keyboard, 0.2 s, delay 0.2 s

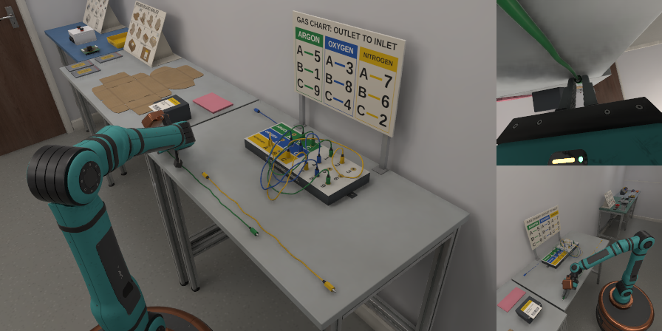R -390 821 1335, -48 57 67, -81 0 -58, 13. Base. Camera 1717, -5 57 82, 100 8 0

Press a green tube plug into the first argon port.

> d7 r35 k2 q1 l2 x13
